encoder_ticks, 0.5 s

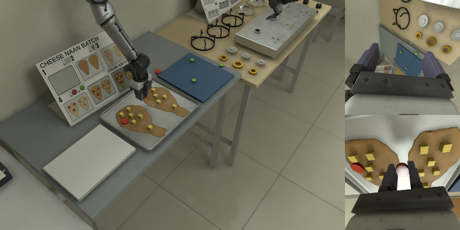R joints 31 64 -95 88 53 -34 15, 273 -458 68, 0 0 -100, -50 87 0, 27. L joints 11 64 -55 129 87 -84 -12, 156 247 292, -64 -31 -71, 64 30 -71, 94. Torso joints 687. Base. Camera 1310 -779 1065, -63 29 -72, 41 91 1
2406,2780,963,3047,2652,1661,2219,27,2169,2781,1418,3519,3041,1090,1911,94,687,0,0,2048

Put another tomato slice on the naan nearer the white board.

2414,2704,962,2840,2858,1716,2023,25,2170,2780,1418,3519,3041,1090,1911,94,687,0,0,2048
